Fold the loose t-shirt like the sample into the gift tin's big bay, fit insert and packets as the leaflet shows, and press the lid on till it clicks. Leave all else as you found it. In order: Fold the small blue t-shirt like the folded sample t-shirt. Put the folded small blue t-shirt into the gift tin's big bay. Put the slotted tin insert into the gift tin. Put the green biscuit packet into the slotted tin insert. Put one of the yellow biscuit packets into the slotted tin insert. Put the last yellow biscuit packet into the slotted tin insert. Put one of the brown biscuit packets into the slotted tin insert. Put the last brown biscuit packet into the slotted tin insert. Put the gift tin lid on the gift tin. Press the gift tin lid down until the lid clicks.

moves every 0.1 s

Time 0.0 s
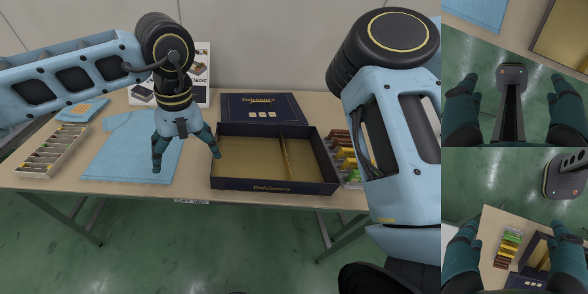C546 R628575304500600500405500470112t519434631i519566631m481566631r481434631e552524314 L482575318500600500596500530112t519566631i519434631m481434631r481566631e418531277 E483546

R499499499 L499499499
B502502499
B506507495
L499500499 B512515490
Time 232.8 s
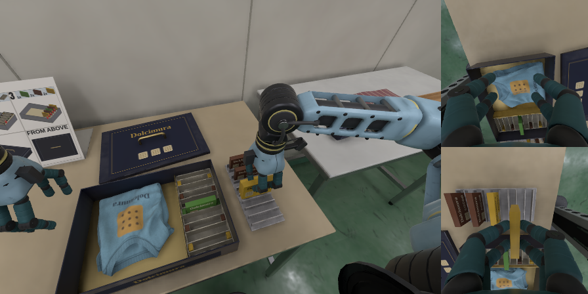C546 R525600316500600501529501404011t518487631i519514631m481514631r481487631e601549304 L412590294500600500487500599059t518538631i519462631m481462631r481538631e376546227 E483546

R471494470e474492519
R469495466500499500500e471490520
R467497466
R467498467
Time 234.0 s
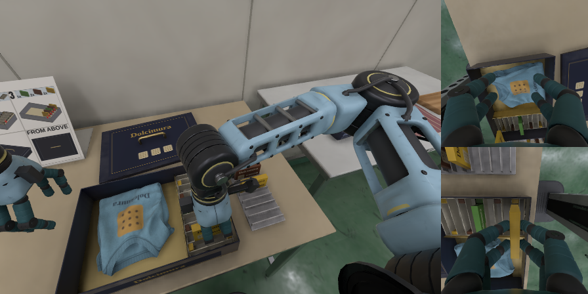C546 R496602291500600500530500405011t518487631i519514631m481514631r481487631e567545319 L412589294500600501487499599059t518538631i519462631m481462631r481538631e376546228 E483546

R498520497
R499521498
R500519499500499500500
R500513499
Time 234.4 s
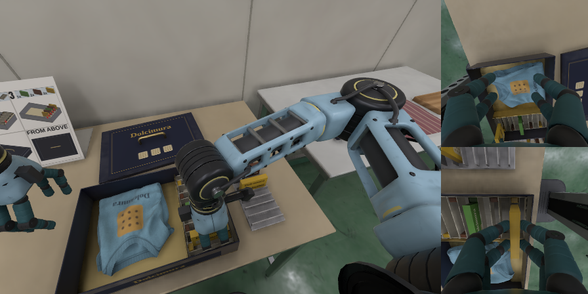C546 R495608290500600500531500405011t518487631i519514631m481514631r481487631e565549320 L412589294500600501487499599059t518538631i519462631m481462631r481538631e376546227 E483546

hold
hold
hold
hold
R501501499
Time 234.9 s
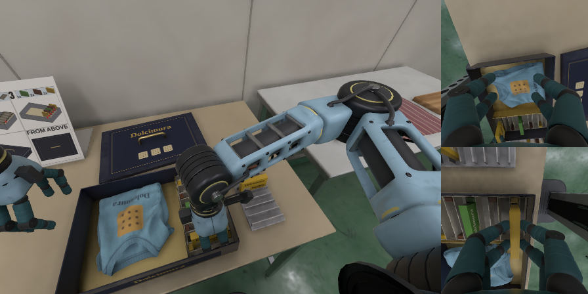C546 R495610290500600500531500405011t518487631i519514631m481514631r481487631e565550320 L412589294500600501487499599059t518538631i519462631m481462631r481538631e376546227 E483546

R502503499500501500500
R502505499
R502506500
R502506500500501501500
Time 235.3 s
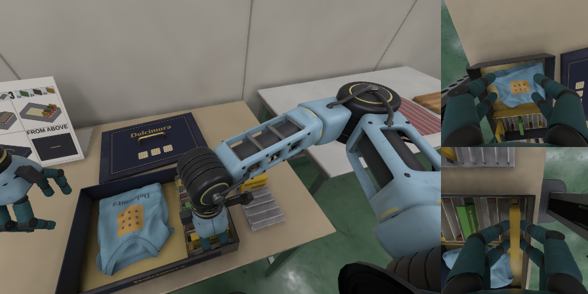C546 R495612290500600500530500405011t518487631i519514631m481514631r481487631e565550320 L412589294500600501487499599059t518538631i519462631m481462631r481538631e376546227 E483546

R501507500
R501507499
R501507499
R501507499
